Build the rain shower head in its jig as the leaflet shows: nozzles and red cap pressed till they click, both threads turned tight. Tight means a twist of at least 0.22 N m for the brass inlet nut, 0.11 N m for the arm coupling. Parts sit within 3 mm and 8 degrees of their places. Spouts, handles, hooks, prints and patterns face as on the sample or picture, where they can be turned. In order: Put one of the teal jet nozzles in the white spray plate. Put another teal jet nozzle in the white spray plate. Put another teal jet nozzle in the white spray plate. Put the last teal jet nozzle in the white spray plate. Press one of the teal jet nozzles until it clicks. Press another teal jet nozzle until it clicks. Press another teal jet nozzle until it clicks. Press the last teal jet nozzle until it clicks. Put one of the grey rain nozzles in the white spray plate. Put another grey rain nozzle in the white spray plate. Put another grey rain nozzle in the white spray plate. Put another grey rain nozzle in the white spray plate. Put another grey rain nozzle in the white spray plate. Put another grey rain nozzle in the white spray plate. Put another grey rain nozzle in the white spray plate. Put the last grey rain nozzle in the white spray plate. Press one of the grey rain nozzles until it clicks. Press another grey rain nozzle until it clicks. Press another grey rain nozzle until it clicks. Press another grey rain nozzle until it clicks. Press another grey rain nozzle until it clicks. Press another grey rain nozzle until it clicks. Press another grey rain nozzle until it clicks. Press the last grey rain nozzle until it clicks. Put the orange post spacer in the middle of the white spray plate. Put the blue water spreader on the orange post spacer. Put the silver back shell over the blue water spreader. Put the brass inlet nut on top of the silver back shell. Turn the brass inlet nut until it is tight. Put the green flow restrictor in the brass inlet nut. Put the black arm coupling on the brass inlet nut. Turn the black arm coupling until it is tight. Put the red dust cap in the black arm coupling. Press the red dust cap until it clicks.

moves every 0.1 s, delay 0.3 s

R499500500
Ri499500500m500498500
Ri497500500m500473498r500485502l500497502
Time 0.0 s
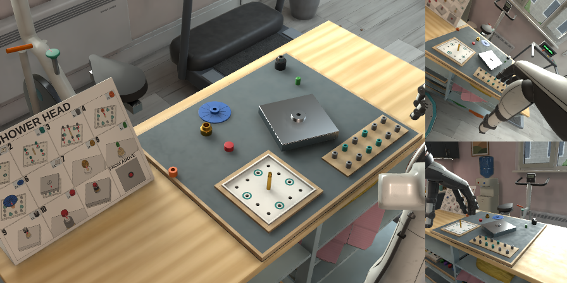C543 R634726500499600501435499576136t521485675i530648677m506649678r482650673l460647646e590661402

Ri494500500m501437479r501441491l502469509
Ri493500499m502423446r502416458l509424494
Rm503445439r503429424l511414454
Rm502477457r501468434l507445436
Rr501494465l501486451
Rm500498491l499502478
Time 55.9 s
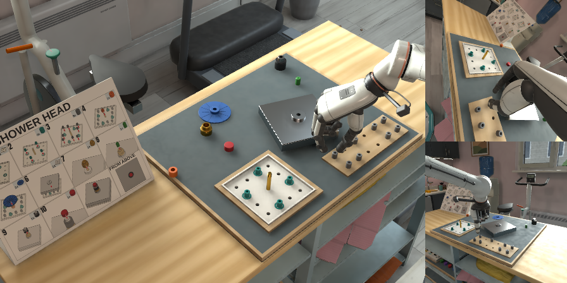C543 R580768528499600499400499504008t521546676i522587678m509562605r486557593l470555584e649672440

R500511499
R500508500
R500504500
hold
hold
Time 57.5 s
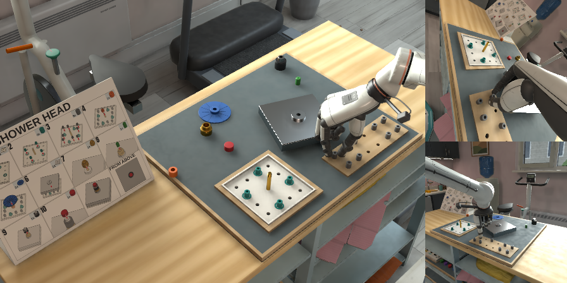C543 R582774530500600500400500506001t521550677i523582680m509562605r486557593l470555584e648672443

R500497500i502488496m500500496r500500496l501501496
R500486500m500500496r500501496
R499476499m500500496r500501496l500501497
R494478497m500500496r500501496l500501497
R486487494m500500496r500501496l500501497
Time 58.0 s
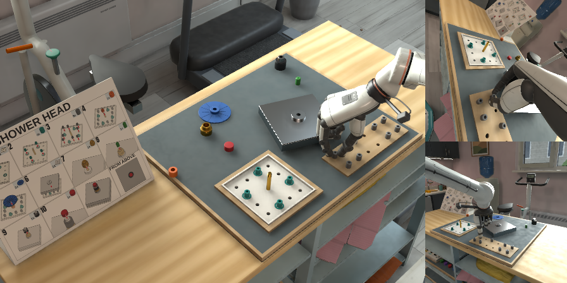C543 R582774530500600500400500506000t522551676i523581678m509562599r486557588l470556579e648672443

R474493489m500500496r500501496l500501497
R464494486m500500496
R457495483t500511497m500501496r499502498l500501498
R454496481
R452496479
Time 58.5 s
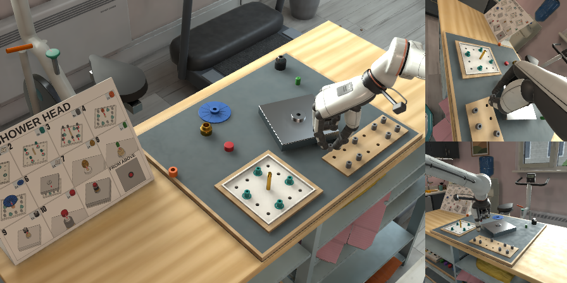C543 R576766527500600500400500506000t522551677i523581678m509563593r486558582l469558574e649672440

R451497479
R451499480
R451500480
R452502480
R453502480
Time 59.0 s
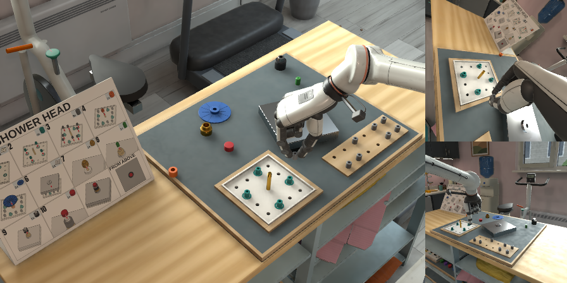C543 R551764517501600500400502506000t521551677i523581678m509564589r486560580l469559572e647672444

R458503483501500502500
R465504486
R474505489
R484505493
R493505497
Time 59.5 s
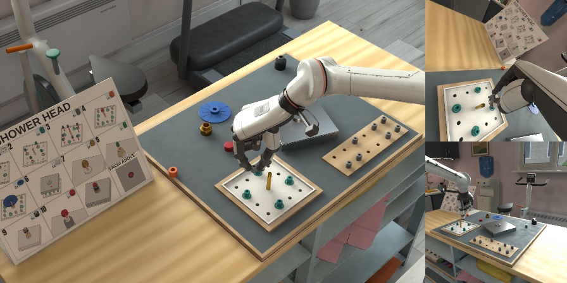C543 R526765506502600500400502506000t521551677i523581678m509564589r485560580l469559572e638673450

R499507499
R501507500
R501505500
hold
hold
